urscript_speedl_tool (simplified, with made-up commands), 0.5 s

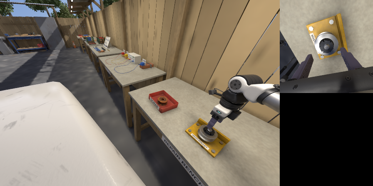R 372 393 286, 0 100 -1, 89 0 45, 71. Base. Camera 537, 0 59 81, 100 0 0

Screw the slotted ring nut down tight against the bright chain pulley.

speedl(in_tool([-0.002, 0.001, -0.050, 0.00, 0.00, 0.00]), a=5)
rq_move(0)
set_base([0.000, 0.000, 0.000])
